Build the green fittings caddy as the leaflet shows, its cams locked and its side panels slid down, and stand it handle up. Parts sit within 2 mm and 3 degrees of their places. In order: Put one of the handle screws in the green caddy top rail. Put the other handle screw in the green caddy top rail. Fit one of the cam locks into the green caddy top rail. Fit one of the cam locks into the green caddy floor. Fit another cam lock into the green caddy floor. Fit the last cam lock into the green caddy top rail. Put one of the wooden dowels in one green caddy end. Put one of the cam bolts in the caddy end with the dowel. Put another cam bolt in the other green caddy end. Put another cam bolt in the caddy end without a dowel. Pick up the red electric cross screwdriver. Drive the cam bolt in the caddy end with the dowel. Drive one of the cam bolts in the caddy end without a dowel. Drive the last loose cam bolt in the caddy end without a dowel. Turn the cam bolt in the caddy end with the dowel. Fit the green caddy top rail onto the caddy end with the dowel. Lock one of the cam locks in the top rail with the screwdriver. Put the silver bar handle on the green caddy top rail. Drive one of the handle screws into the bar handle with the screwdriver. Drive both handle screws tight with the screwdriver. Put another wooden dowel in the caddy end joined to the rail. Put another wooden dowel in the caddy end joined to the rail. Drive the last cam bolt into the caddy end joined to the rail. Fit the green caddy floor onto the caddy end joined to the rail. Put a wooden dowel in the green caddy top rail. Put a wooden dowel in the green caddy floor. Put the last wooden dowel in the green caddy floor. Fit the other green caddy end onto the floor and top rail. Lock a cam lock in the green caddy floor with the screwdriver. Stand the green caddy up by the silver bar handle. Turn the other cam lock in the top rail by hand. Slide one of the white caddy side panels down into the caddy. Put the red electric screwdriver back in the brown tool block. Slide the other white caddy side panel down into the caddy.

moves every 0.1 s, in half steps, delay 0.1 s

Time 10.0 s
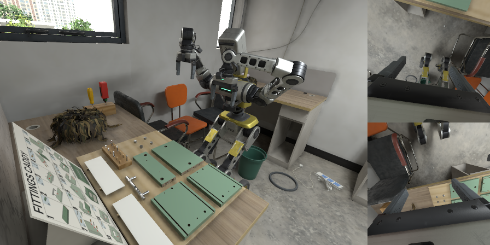C525 R508553513500600500566500425110e510513584 L555572467500600500434500575110e624529449

hold
R492498500499504504500
R480492500496512510500
R470488501493518518500
R462484501491522523500
R459482501490524524500e503496511
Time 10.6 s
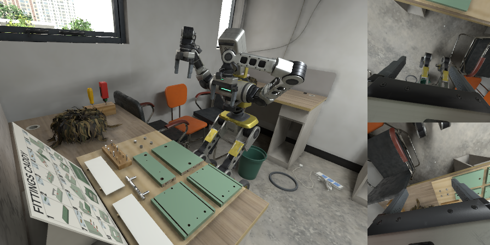C525 R503551513490599497559503419110e511512585 L555572467500600500434500575110e624529449

R456482501491524525500e501498510
R456484501491524525500e503498509
R459482501491524525500e500500506
R458482502490524524500e501500504
R458482502490526524500e503498503
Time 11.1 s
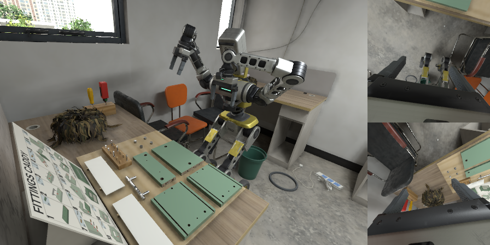C525 R492546514467594493537507407110e512512587 L555572467500600500434500575110e624529449

R458480502490526527500e499500501
R458480502490524527500
R459482504490524524500
R459480504491524523500e506498494
R465482504493520521500e499502493
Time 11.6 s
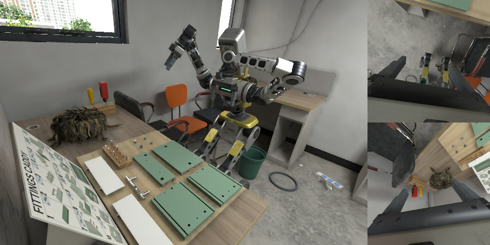C525 R480541514445583495513503401110e513511588 L555572467500600500434500575110e624529449

R472488503494516517500e494504494
R484492501496510510500e496502496
R494498500499504504500
hold
R500500500
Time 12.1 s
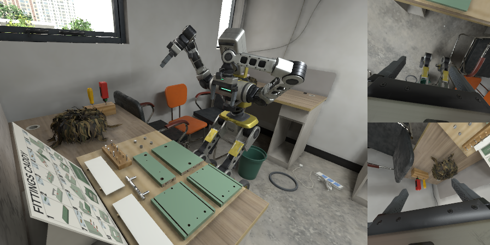C525 R475538515436577499502500400110e512511586 L555572467500600500434500575110e624529449

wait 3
L500498500
R500492500e499492501 L500492500e500492500
R500478500e499478501 L500478500e500478500
R501464501e500464500 L500464500e500464500
R501454501e501458499 L500454500e499458501
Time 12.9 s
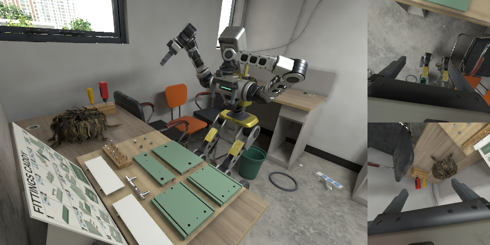C525 R475535515436577499503500400110e512509586 L555569467500600500434500575110e624527449

R500446500e503456497 L500448500e500456503
R500452500e501458499 L500452500e499456501
R500456500e500458500 L500456500e500458500
R500460500e500458500 L500458500e500458500
R500460500e500458500 L500460500e500458500
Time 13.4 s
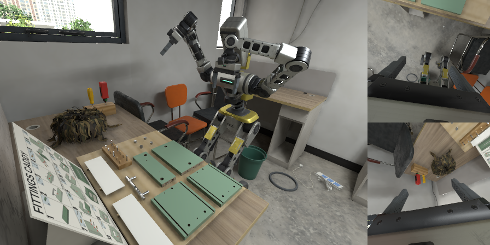C525 R475522515436577499503500400110e512498586 L555556467500600500434500575110e624515450

R500460500e500458500 L500460500e500458500
R500460500e500458500 L500460500e500460500
R500460500e500460500 L500460500e500460500
R500460500e500460500 L500462500e500460500
R500466500e499460501 L500468500e501462499
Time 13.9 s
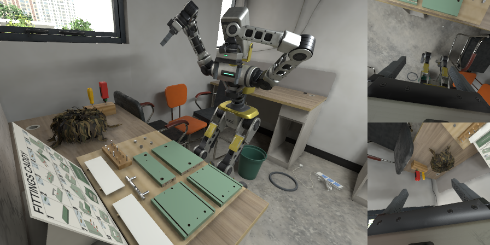C525 R475511515436577499503500400110e512487586 L555545467500600500434500575110e624504450

R500480500e497468503 L500480500e500470497
hold
hold
hold
hold
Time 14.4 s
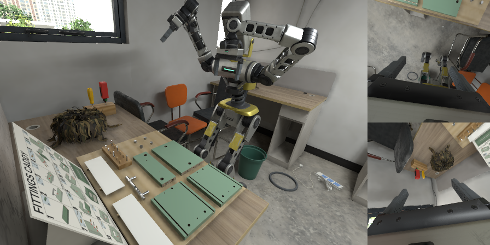C525 R475507515436577499503500400110e512480586 L555541467500600500434500575110e624498449

hold
B501500503
B506500514
B513500531
R499500496 L500500497 B520501547
R499502493 B525501559
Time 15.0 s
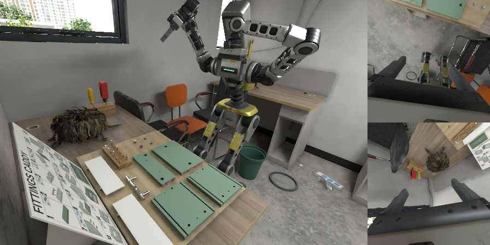C525 R476507505436577494509500400110e509480581 L558541463500600500429500571110e627498449

L503500497 B527502564
R501500499 B526502562
B522501553
B517500540
R499498504 L499498504 B510500524
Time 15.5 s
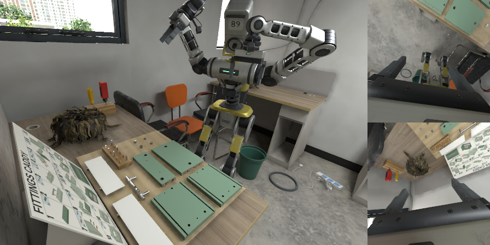C525 R482507469439577481530501405110e498480550 L571541446499600500415499553110e642498448

B506500508
R499498504 L497500503 B511500498
L497500500 B524500495
B538500494
B549500493
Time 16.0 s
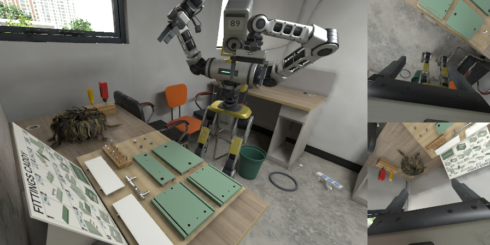C525 R478507461439576479532500405110e493480541 L569541439499600500415500552110e641498444

B557500492
B561500492
B561499492
L500500500 B558499492
B551500493
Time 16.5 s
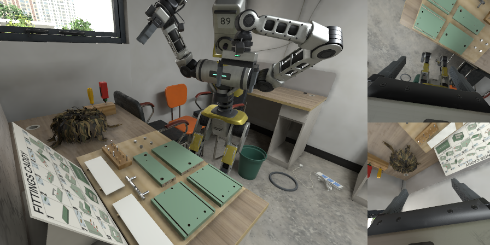C525 R459507437438577482529500404110e477480518 L549541412500600500416500554110e622498416

B541500494
B529500496
B515500498
hold
hold
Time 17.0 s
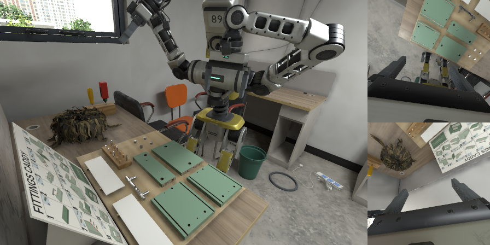C525 R448507424438577483528501404110e467480503 L538541398500600500417500556110e609498399

hold
hold
hold
hold
hold
R491528503501500496460 L516518493
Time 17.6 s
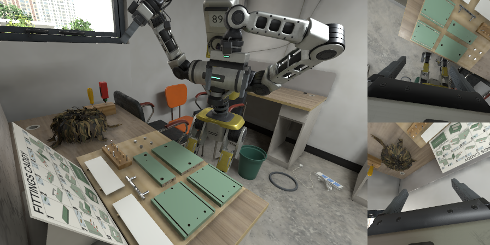C525 R449507425438577482528500404110e467480503 L538541399500600500417500556110e610498399

R483558505503502489460 L533538488
R474582505504502484460 L545552484
R473592507503502483460 L550556482
R472600508504502482460e457532508 L551558481
R472600508504502482481e459534507 L551558481
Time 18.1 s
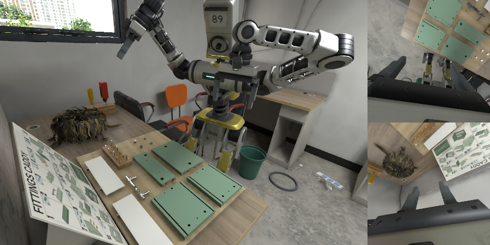C525 R444523426446583485526500404036e458486504 L547551396499600500417499556110e619505397

R470600510504502482500e458538505 L553558479
R470600510504502482500e452550502 L553558479
R470598507504502482500e449560499 L553560482
R470598507504502482500e456556501 L551560481
R470598510504502482500e466548502 L551558481
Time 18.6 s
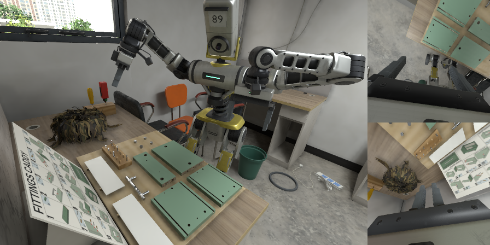C525 R436550428461591490524500403017e446498505 L561567390499600500417499556110e633518397

R470598510504502482500e465556501 L553558482
R472598508504502482500e463566500 L553558482
R472598508503502483500 L550554479
R472598508503502483500 L543546483
R472598508504502482500 L531536489
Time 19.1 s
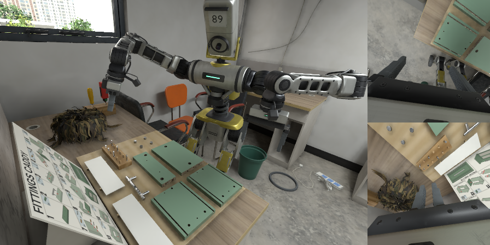C525 R428577431477597494522500403017e437514505 L575583385499600500417499556110e646531402

R469598508504502482500 L516520493
R469596508504502482500
R472596508503502483500
R474590508503502483500e495548483
R483574505502502487500e497538480
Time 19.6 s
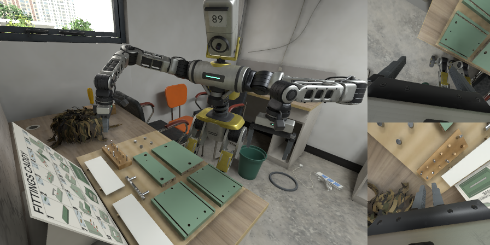C525 R420604433494600499520500402017e433528502 L579588383500600500417500556110e649535404

R491552503500500494500e499526487
R496528501
R499508501500500500500 L501500501
hold
L500500500
